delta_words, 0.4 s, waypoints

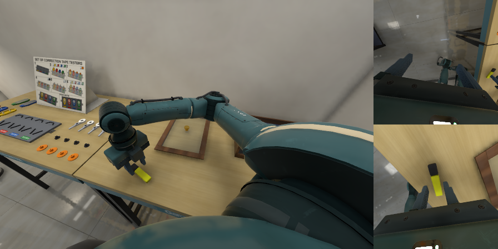R -171 383 240, 0 100 0, 59 0 81, 37. L -594 148 -51, 0 100 0, 63 0 77, 110. Base. Head -38 39. Camera 435, 0 64 77, 100 0 0

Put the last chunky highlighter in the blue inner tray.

R right 1 down 32 away 1 tipaway 0 L right 0 tipaway 0 B500500500 E499500
